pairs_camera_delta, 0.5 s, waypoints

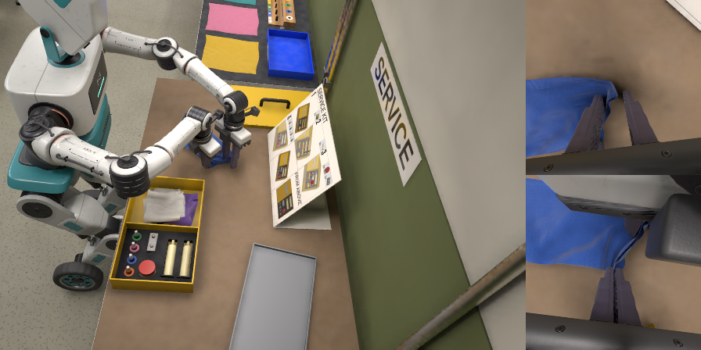R -196 -40 1440, -4 49 87, 69 64 -33, 2. L -118 -48 1473, -13 68 72, 70 58 -42, 30. Base. Camera 1131, 13 -63 -77

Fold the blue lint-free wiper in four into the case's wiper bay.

R: position x=+0 y=+0 z=+0 rotation rx=+0.0 ry=-0.1 rz=+0.0 grip=-1 | L: position x=-1 y=+0 z=+1 rotation rx=+0.5 ry=-0.5 rz=+0.4 grip=-17 | base forward=+0 left=+0 turn_left=+0.0
